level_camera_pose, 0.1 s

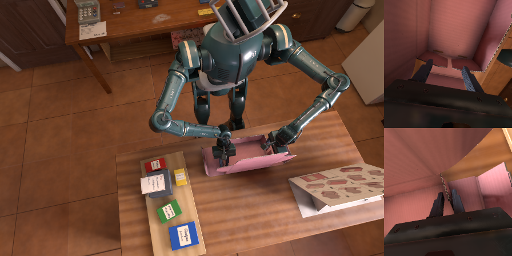R 146 1079 249, 8 85 -52, -99 0 -16, 20. L 385 1036 319, -1 100 -1, -15 1 99, 71. Base. Camera 1984, -2 92 39, 100 2 0
R537770312508585448401500484020 L596759330499600499485501599071 B500500500

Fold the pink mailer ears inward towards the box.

R536765314508585448401500484049 L596763331499600500485500599073
